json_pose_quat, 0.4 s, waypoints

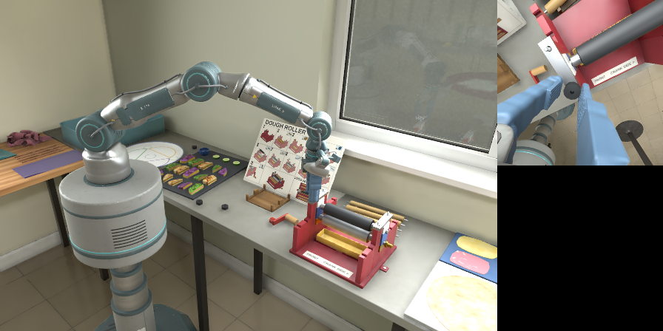R -457 -540 190, 0 0 -100, -88 47 0, 31. Base. Camera -1288 225 838, 77 -47 -43, -53 -85 0
{"arm": {"position": [-0.457, -0.540, 0.190], "rotation": [0.000, 0.514, -0.858, 0.000], "gripper": 0.031}, "base": [0.000, 0.000, 0.000]}

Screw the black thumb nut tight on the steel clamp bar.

{"arm": {"position": [-0.458, -0.540, 0.190], "rotation": [-0.002, 0.575, -0.818, 0.001], "gripper": 0.040}}
